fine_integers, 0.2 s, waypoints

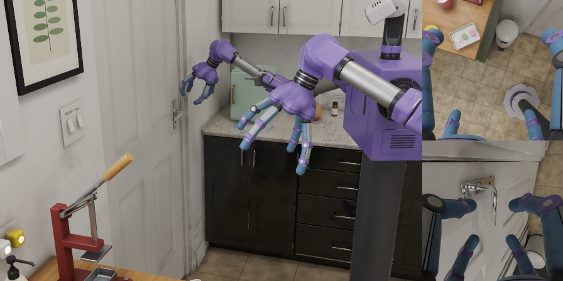R 695 -671 1118, 50 -17 -85, -34 86 -37, 80, tips 0 -50 179, 49 0 179, 0 49 179, -50 0 179. L 468 406 1262, 43 0 -90, 63 -72 30, 195, tips 0 110 179, 110 0 179, 0 -110 179, -110 0 179. Camera 639 1608 1716, -1 -94 -34, -100 2 -1
69451,-67149,111832,-6043,25686,-3937,7967,0,-4983,17904,4947,-2,17859,2,4943,17860,-4952,-1,17861,46779,40573,126157,26948,10913,6154,19540,0,10979,17881,10987,0,17877,-1,-10987,17877,-10987,-3,17877

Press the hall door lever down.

69544,-67185,111733,-6001,25694,-3960,6903,0,-3983,17905,4047,-2,17859,2,4043,17860,-4052,-1,17861,46782,40562,126167,26945,10911,6154,19540,0,10980,17881,10987,0,17877,-1,-10987,17877,-10987,-3,17877
